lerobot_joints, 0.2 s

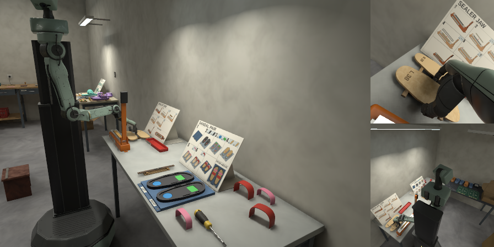R joints -112 4 89 -15 -59 26, -90 498 29, 0 0 -100, 0 100 0, 48, tips 19 11 148, 20 104 150, 8 52 80, -13 49 71. Torso joints 771. Base. Camera 1810 -25 644, -85 47 -26, 48 88 1
{"j1.pos": -111.9, "j2.pos": 3.6, "j3.pos": 88.8, "j4.pos": -15.3, "j5.pos": -58.5, "j6.pos": 26.1, "grip.pos": 42, "thumb_x.pos": 19.5, "thumb_y.pos": 11.2, "thumb_z.pos": 148.3, "index_x.pos": 19.5, "index_y.pos": 103.8, "index_z.pos": 150.0, "middle_x.pos": 8.1, "middle_y.pos": 52.4, "middle_z.pos": 79.5, "ring_x.pos": -13.2, "ring_y.pos": 49.4, "ring_z.pos": 71.0, "t1.pos": 771.4, "forward.pos": 0.0, "left.pos": 0.0, "turn_left.pos": 0.0}

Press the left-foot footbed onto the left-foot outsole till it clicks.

{"j1.pos": -111.9, "j2.pos": 3.6, "j3.pos": 93.7, "j4.pos": -14.6, "j5.pos": -63.2, "j6.pos": 24.6, "grip.pos": 28, "thumb_x.pos": 19.9, "thumb_y.pos": 24.0, "thumb_z.pos": 147.4, "index_x.pos": 20.6, "index_y.pos": 89.5, "index_z.pos": 149.7, "middle_x.pos": 8.1, "middle_y.pos": 52.4, "middle_z.pos": 77.0, "ring_x.pos": -13.2, "ring_y.pos": 50.1, "ring_z.pos": 68.4, "t1.pos": 771.5, "forward.pos": 0.0, "left.pos": 0.0, "turn_left.pos": 0.0}
